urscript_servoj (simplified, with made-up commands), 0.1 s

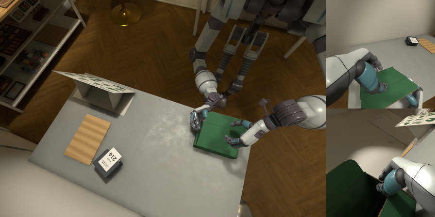R joints 32 16 -30 105 -78 -48 168, 764 -116 949, 93 36 12, 33 -92 21, 0, tips 24 48 153, 30 68 156, 6 66 154. L joints 91 38 -56 103 66 -74 67, 770 20 1086, -16 -50 -85, -98 3 17, 49, tips 21 -23 153, 30 -93 154, 6 -93 155. Torso joints 464. Base. Camera 1071 -173 1893, -33 -19 -93, -40 92 -5
right: servoj([0.5546, 0.2727, -0.5211, 1.8408, -1.3612, -0.8362, 2.9315])
right: rq_move(255)
right: set_thumb([0.024, 0.048, 0.153])
right: set_index([0.030, 0.068, 0.156])
right: set_middle([0.006, 0.066, 0.154])
left: servoj([1.5957, 0.6608, -0.9860, 1.7991, 1.1515, -1.2902, 1.1760])
left: rq_move(151)
left: set_thumb([0.021, -0.023, 0.153])
left: set_index([0.030, -0.093, 0.154])
left: set_middle([0.006, -0.093, 0.155])
set_torso([0.464])
set_base([0.000, 0.000, 0.0000])

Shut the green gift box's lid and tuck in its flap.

right: servoj([0.5545, 0.2767, -0.5218, 1.8388, -1.3567, -0.8314, 2.9274])
right: rq_move(254)
right: set_thumb([0.020, 0.065, 0.146])
right: set_index([0.029, 0.056, 0.152])
right: set_middle([0.006, 0.065, 0.154])
left: servoj([1.5974, 0.5971, -1.0094, 1.7847, 1.1049, -1.3023, 1.2097])
left: rq_move(149)
left: set_middle([0.006, -0.093, 0.154])
set_base([0.000, 0.000, -0.0001])
